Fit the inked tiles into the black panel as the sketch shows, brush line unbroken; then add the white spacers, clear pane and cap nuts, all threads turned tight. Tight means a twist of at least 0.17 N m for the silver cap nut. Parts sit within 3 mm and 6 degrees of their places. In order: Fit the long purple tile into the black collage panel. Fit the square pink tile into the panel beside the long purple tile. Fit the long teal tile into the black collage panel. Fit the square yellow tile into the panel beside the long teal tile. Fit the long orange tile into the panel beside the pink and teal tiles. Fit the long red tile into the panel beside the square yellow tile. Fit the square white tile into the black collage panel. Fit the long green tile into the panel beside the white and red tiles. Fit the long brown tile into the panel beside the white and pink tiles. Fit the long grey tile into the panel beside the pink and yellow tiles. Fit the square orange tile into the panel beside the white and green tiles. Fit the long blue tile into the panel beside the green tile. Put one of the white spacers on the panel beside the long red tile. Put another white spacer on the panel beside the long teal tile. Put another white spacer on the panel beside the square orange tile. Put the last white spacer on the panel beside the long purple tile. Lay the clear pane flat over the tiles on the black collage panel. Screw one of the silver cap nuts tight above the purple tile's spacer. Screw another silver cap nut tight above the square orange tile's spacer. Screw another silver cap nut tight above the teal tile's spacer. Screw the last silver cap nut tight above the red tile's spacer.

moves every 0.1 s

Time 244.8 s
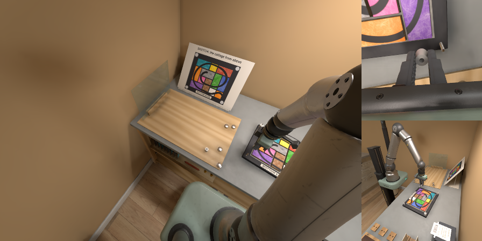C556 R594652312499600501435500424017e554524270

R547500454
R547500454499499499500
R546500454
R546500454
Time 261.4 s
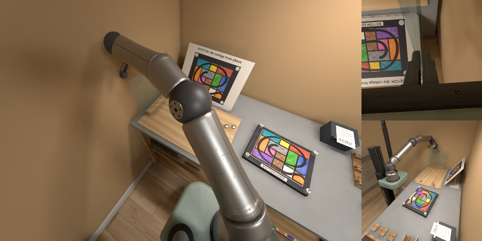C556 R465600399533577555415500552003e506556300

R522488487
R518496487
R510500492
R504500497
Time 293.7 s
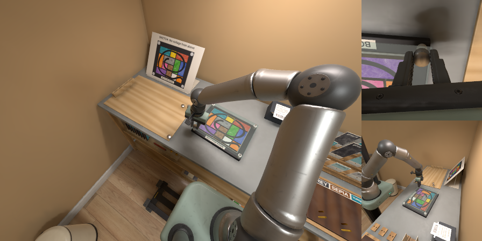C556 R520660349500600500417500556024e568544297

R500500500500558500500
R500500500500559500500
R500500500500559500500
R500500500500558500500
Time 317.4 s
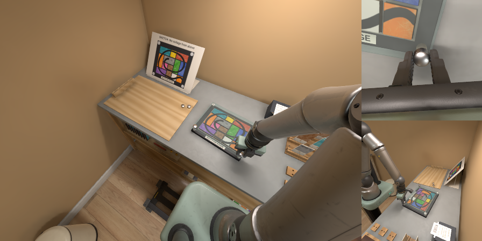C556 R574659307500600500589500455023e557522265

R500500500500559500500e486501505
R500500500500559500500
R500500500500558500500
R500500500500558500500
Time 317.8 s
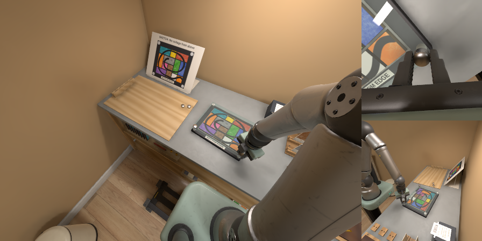C556 R574659307500600500520500402023e552522267

R500500500500558500500
R500500500500558500500
R500500500500558500500
R500500500500558500500
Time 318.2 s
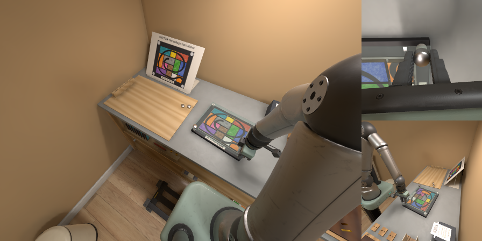C556 R574659307500600500436500423023e546523269

R500500500500559500500
R500500500500558500500
R500500500500558500500
R500500500500554500500
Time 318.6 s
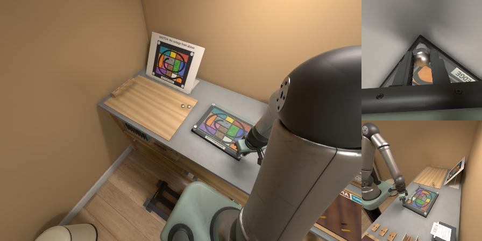C556 R574659307500600500400500501023e540524272

R500500500500533500500
R500500500500511500500
hold
hold
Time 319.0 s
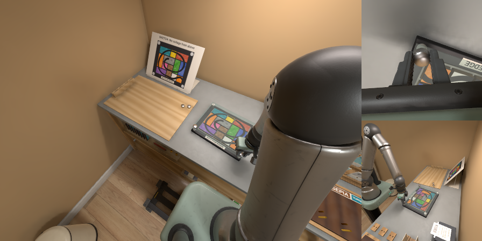C556 R574659307500600500402500521023e538525273

R500500500500475500510
R500500500500450500508
R501500500500442500500
R500500500500442500500
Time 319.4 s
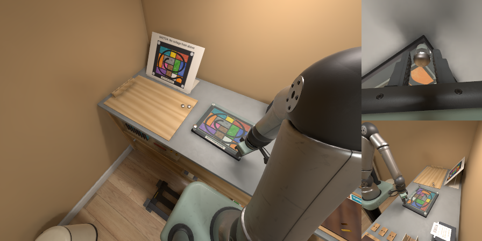C556 R574659307500600500412500452031e543524271

R500499500500442500500
R500500500500442500500
R500500500500442500500
R500500500500441500500
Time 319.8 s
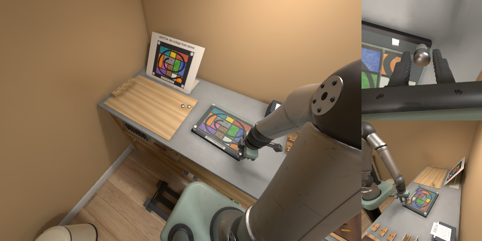C556 R574659307500600500483500401031e549523269

R500500500500442500500
R500500500500442500500
R500499500500442500500
R500499500500442500500
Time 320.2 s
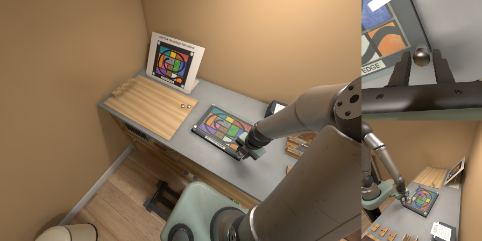C556 R574659307500600500567500426031e554522267

R500500500500441500500
R500500500500442500500
R500500500500442500500
R500500500500442500500
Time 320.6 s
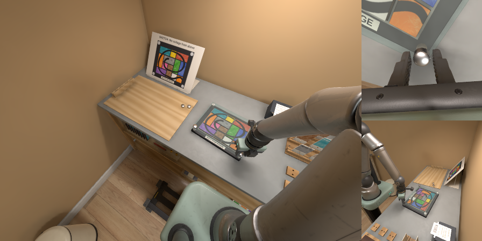C556 R574659307500600500600500506031e558522265

R500500500500442500500
R500500500500442500500
R500500500500442500500
R500500500500442500500
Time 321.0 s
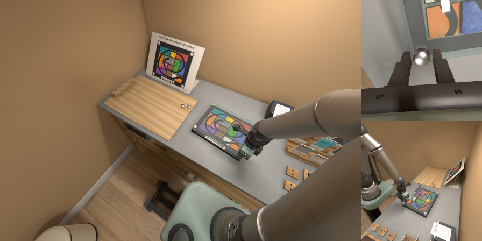C556 R574659307500600500557500582031e563522263

R500500500500442500500
R500500500500442500500
R500500500500442500500
R500500500500450500469e507501497
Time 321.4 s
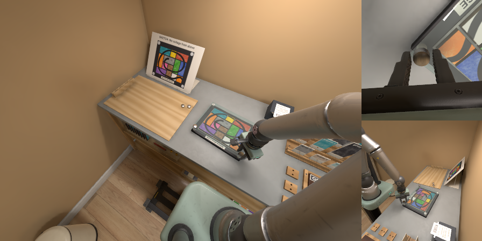C556 R574659307500600500473500596031e568523261

R500500500500491500500
R500500500500536500500
R500500500500556500500
R500500500500558500500
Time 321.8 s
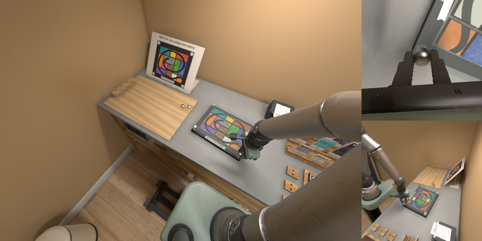C556 R574659307500600500524500597024e566522262

R500500500500558500500
R500500500500558500500
R500500500500558499500
R500500500500558499500
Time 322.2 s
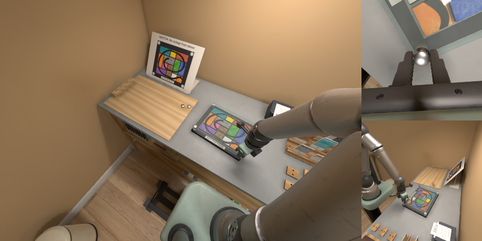C556 R574659307500600500591500542023e561522264

R500500500500559500500
R500500500500559500500
R500500500500558500500
R500500500500558500500
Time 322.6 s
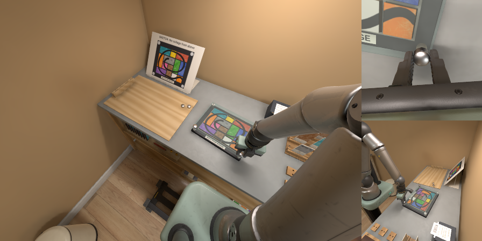C556 R574659307500600500589500455023e557522265

R500500500500558500500
R500500500500559500500
R500500500500559500500
R500500500500558500500
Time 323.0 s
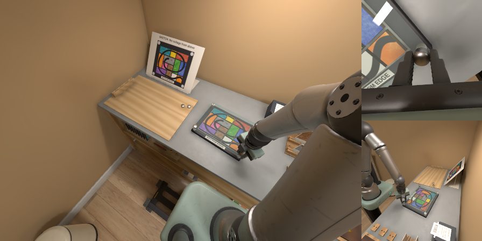C556 R574659307500600500520500402023e552522267

R500500500500558500500
R500500500500558500500
R500500500500558500500e485502507
R500500500500558500500
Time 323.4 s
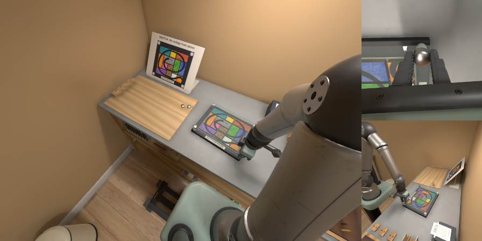C556 R574659307499600500436500423023e547523269

R500500500500558500500
R500500500500559500500
R500500500499558500500
R500500500499554500500
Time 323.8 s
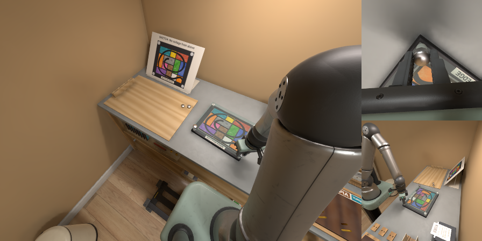C556 R574659307500600500400500501023e540524272

R500500500500533500500
R500500500500511500500
hold
hold
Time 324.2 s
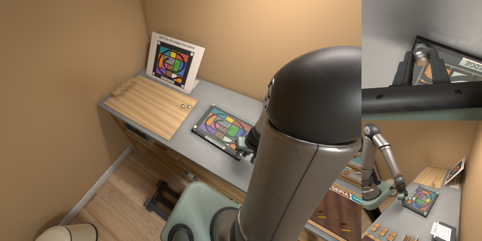C556 R574659307500600500402500521023e537525273

R500500499500475500510
R500500499500450500508
R500500500500442500500
R500500501500442500500
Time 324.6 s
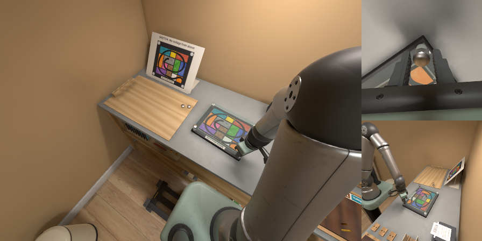C556 R574659307500600500412500452031e542524271

R500500500500442500500
R500500500500442500500
R500500500500441500500
R500500500500441500500
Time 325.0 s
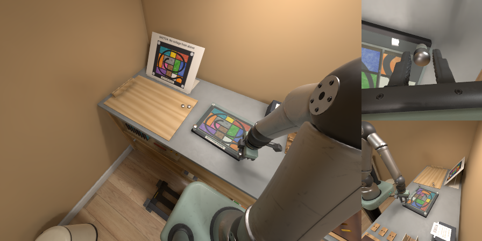C556 R574659307500600500484500401031e548523269

R500500500500442500500
R500500500500442500500
R500500500500442500500
R500500500500442500500
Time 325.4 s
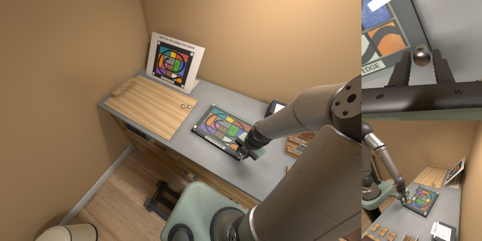C556 R574660307500600500567500426031e553522267

R500500500500442500500
R500500500500442500500
R500500500499442500500
R500500500499442500500
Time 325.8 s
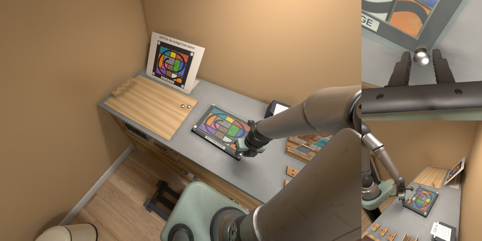C556 R574660307500600500600500506031e558522265

R500500500500442500500
R501500500500442500500
R500500500500442500500
R500500500500441500500
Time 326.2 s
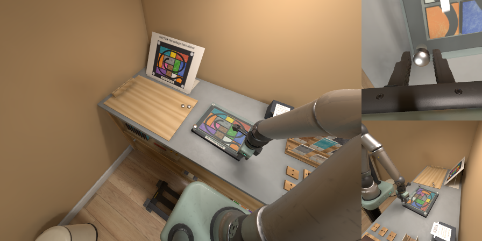C556 R574659307500600500558500582031e563522263

R500500499500441500500
R500500500500442500500
R500500500500442500500
R500500500500450500469
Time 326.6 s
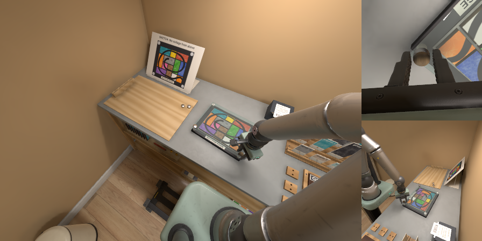C556 R574659307500600500473500596027e568523261

R500500500500492500500
R500500500500536500500
R500500500500555500500
R500500500500559500500
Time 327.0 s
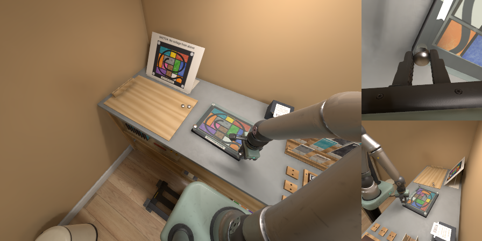C556 R574659307500600500523500597023e567523262

R500500500500559500500
R500500500500558500500
R500500500500558500500
R500500500500558500500
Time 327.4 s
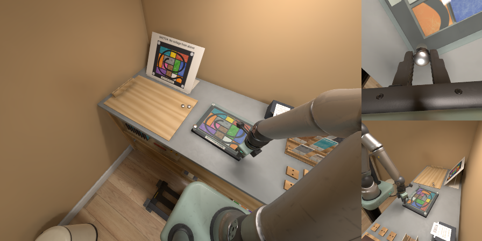C556 R574659307500600500591500542023e562522264

R500500500500559500500
R500500500500559500500
R500500500500558500500e486500505
R500500500500558500500
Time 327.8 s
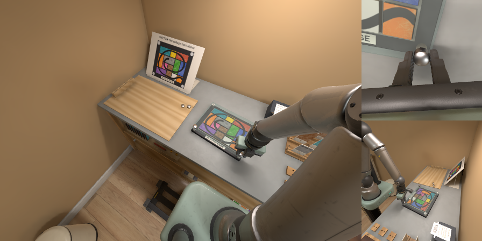C556 R574659307500600500589500455023e556522266

R500500500500558500500
R500500500500558500500
R500500500500558500500
R500500500500558500500
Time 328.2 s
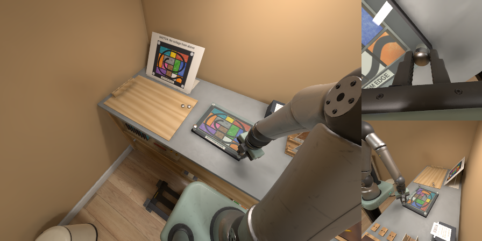C556 R574659307500600500521500402023e552522268

R500500500500558500500
R500500500500559500500
R500500500500559500500
R500501500500558500500
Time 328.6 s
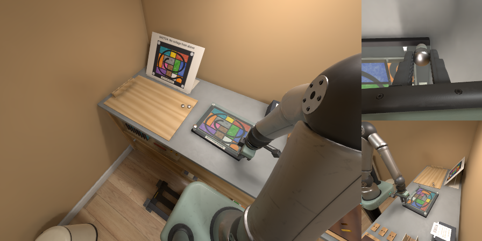C556 R574660307500600500436500423023e547523270

R500501500500558500500
R500501500500558500500
R500501500499558500500
R500501500499554500500
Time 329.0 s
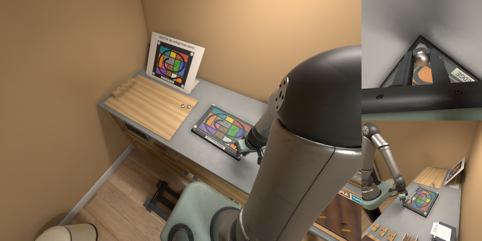C556 R574660307500600500400500501023e540524272

R500501500500534500500
hold
hold
hold
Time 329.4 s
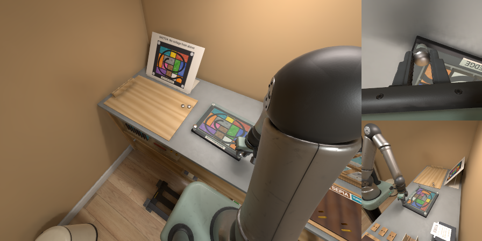C556 R574660307500600500402500521023e538525274

R500501500500475500510
R500501500500450500508
R500500500500441500500
R500499499500441500500
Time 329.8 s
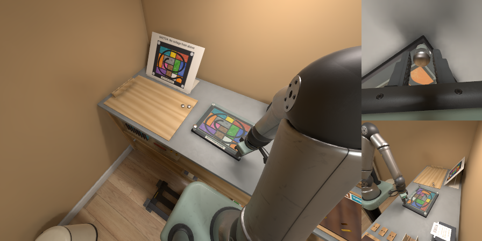C556 R574660307500600500412500452031e542524272

R500499500500441500500
R500500500500442500500
R500500500500442500500
R500500500500442500500
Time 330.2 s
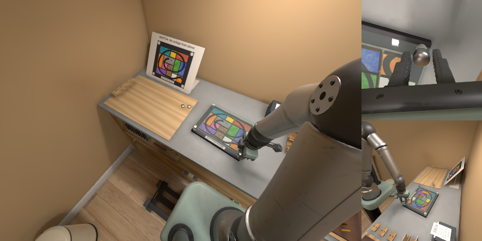C556 R574660307500600500483500401031e548523269

R500500500500442500500
R500500500500442500500
R500500500500442500500
R500500500500442500500
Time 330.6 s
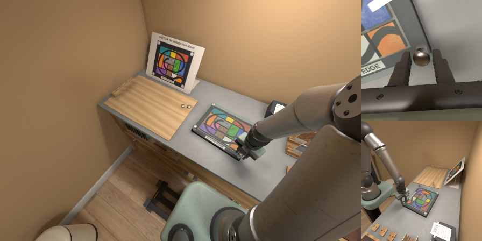C556 R574660307500600500567500426031e554522267

R500500500499442500500
R500500500499442500500
R500500500500441500500
R501500500500441500500
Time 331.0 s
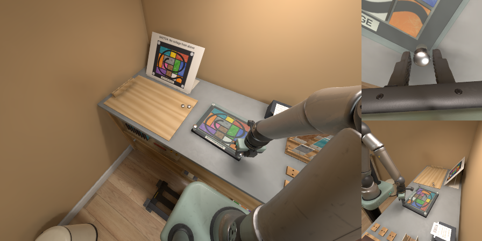C556 R574660307501600500600499506031e558522265

R500500500500442500500
R500500500500442500500
R500500500500442500500
R500500500500442500500
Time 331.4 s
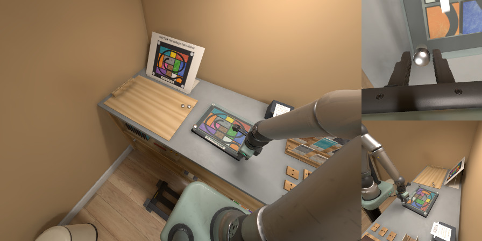C556 R574660307500600500557500582031e563522263

R500500500500442500500
R500500500500442500500
R500501500500442500500e510501497
R500500500500450500469
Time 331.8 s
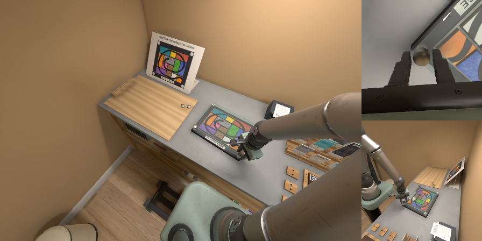C556 R574660307500600500473500596031e569523261

R500500500500492500500
R500500500500536500500
R500500500500555500500
R500500500500559500500
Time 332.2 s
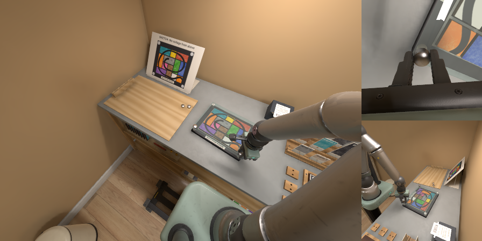C556 R574660307500600500523500597024e567523262

R500500500500559500500
R500500500500559500500
R500500500500559500500
R500500500500558500500
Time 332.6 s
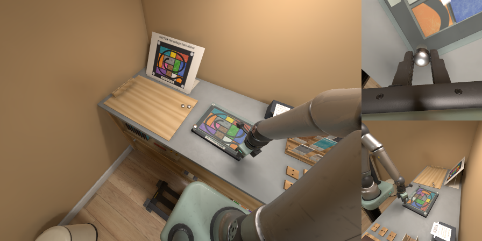C556 R574660307500600500591500542024e561522264

R500500500500558500500
R500500500500558500500
R500500500500558500500
R500500500500559500500
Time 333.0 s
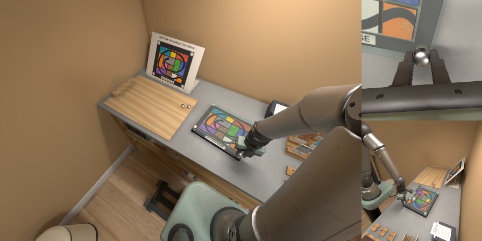C556 R574660307500600500589500455024e557522266

R500500500500559500500
R500500500500558500500
R500499500500558500500
R500499500500558500500
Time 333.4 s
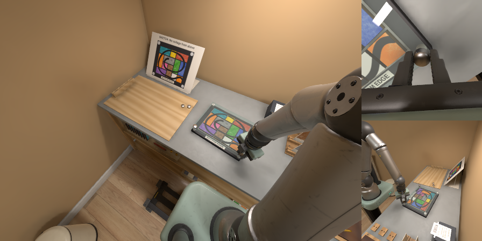C556 R574660307500600500520500402024e552523268

R500499500500558500500
R500499500500558500500
R500499500500559500500
R500499500500559500500
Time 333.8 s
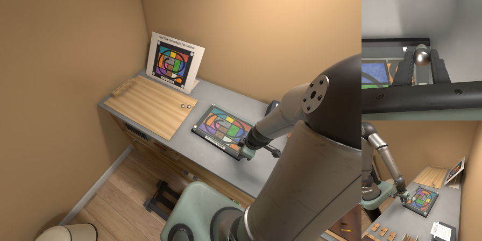C556 R574660307500600500436500423024e547523270

R500500500500559500500
R500500500500558500500e482504507
R500500500500559500500
R500500500500556499500
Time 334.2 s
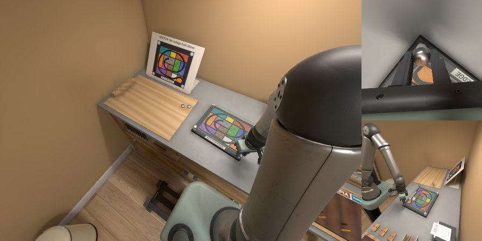C556 R574660307500600500400500500025e540525273

R500500499500535500500
R500500500500512500500
hold
hold
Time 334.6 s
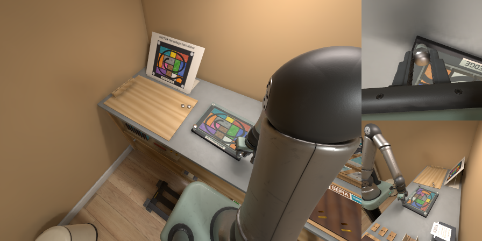C556 R574660307500600500402500521023e537525274

R500500500500514500500
R500500500500527500500
R500500500500520500500
hold
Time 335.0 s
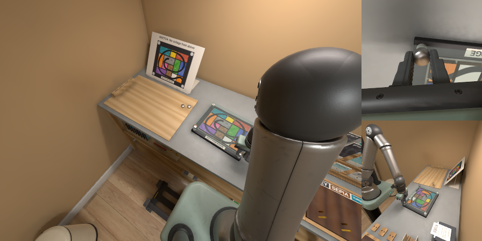C556 R574660307500600500410500544023e535526275

hold
R500500500500501500516
hold
hold
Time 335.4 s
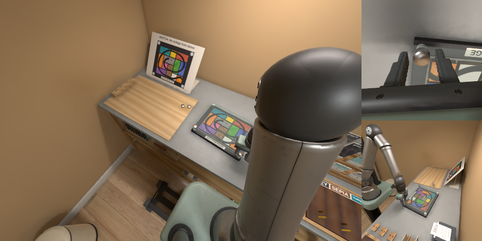C556 R574660307500600501411500545039e535526275

hold
R500499500
R500492500
R499484500500499500500
R497481504500493500500
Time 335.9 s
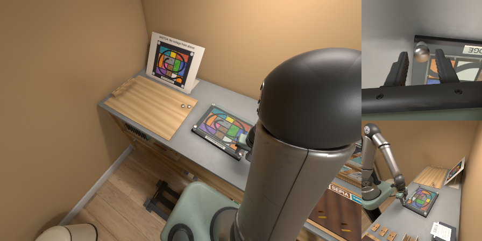C556 R574656307500600501410500544039e534524271

R493483510500484500500
R487490519499470500500
R481497527499458500500
R477500532500452500500
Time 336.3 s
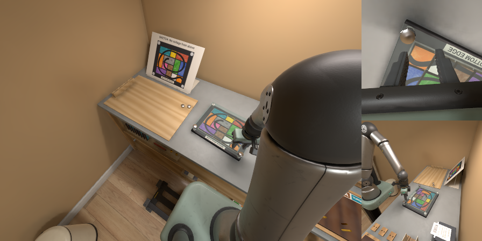C556 R568651315500600500400500502039e533523268

R476500534501450500500
R475500534500449500500
R475500534500449500500
R475500535500449501500
